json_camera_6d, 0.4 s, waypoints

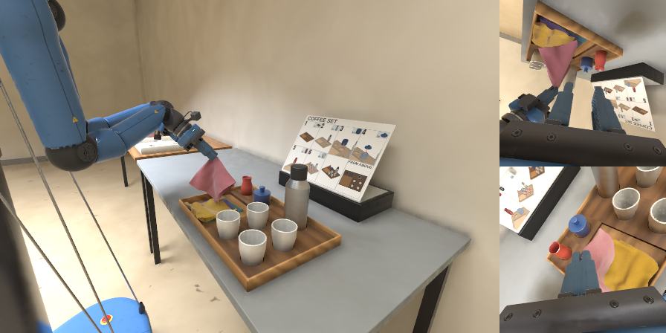R -134 -40 853, 72 66 23, -21 52 -83, 2. L -282 -109 1024, 70 68 -24, 52 -25 82, 30. Base. Camera 1233, 2 -95 -30
{"right": {"position": [-0.134, -0.040, 0.853], "rotation": [0.666, -0.546, -0.508, -0.205, 0.521, -0.829], "gripper": 0.002}, "left": {"position": [-0.282, -0.109, 1.024], "rotation": [-0.494, 0.695, 0.522, 0.517, -0.248, 0.819], "gripper": 0.030}, "base": [0.000, 0.000, 0.000]}

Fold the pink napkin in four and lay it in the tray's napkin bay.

{"right": {"position": [-0.131, -0.069, 0.870], "rotation": [0.693, -0.589, -0.416, -0.209, 0.387, -0.898], "gripper": 0.001}, "left": {"position": [-0.265, -0.095, 0.987], "rotation": [-0.567, 0.678, 0.468, 0.407, -0.263, 0.875], "gripper": 0.044}, "base": [0.000, 0.000, 0.000]}
